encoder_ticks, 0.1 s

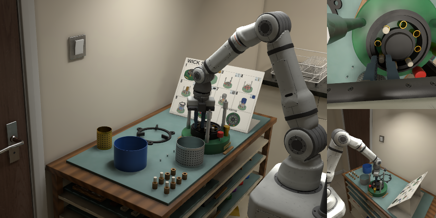R joints 12 22 113 0 44 42, 522 -102 111, 0 -1 -100, -81 -59 0, 17. Torso joints 508. Base. Camera -226 1359 815, 50 -79 -36, -83 -55 5
2188,2302,3339,2043,2548,2525,17,508,0,0,2048

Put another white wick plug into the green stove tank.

2186,2292,3338,2043,2559,2527,26,508,0,0,2048
